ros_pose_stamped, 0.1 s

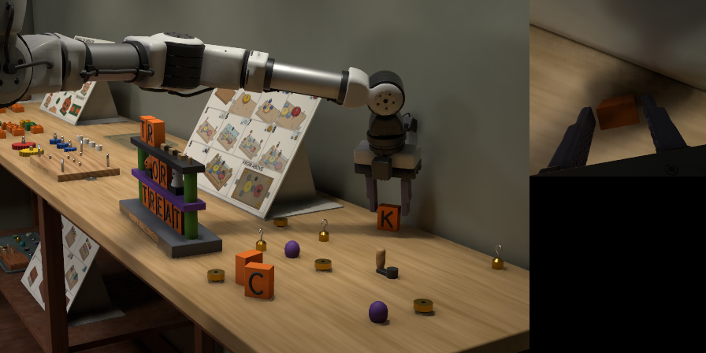R 942 -24 45, 21 14 -97, 55 -84 0, 50. Base. Camera 16 -1101 434, 51 83 -23, 86 -52 0
pose: {position: {x: 0.9416, y: -0.0240, z: 0.0449}, orientation: {x: -0.950, y: -0.283, z: -0.124, w: 0.036}}
gripper: {position: 0.0499}
base: {forward: 0.0000, left: 0.0000, turn_left: 0.000}

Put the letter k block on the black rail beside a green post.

pose: {position: {x: 0.9416, y: -0.0240, z: 0.0358}, orientation: {x: -0.950, y: -0.283, z: -0.125, w: 0.036}}
base: {forward: 0.0001, left: 0.0002, turn_left: 0.000}
